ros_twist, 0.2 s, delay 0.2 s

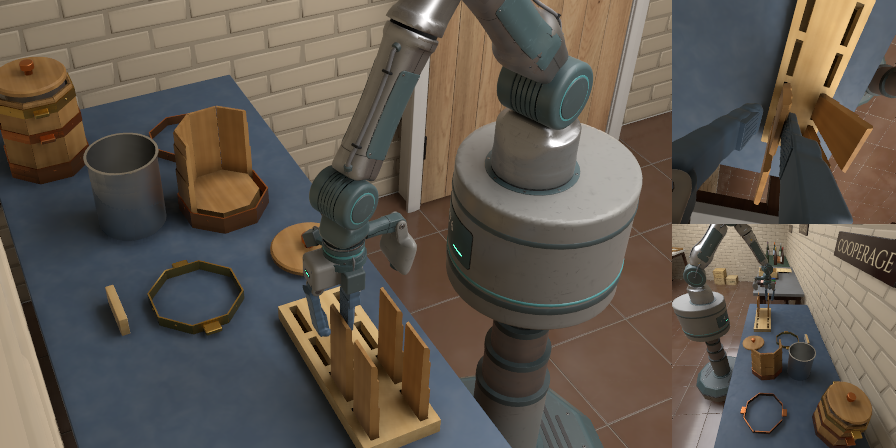R 432 282 183, 0 0 -100, -96 -27 0, 27. Base. Camera 607 1327 1247, -12 -77 -63, -99 16 -1

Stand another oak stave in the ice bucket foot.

twist: {linear: {x: 0.000, y: -0.001, z: -0.002}, angular: {x: 0.00, y: 0.00, z: 0.00}}
gripper: {position: 0.027}
cmd_vel: {linear: {x: 0.000, y: 0.000}, angular: {z: 0.00}}
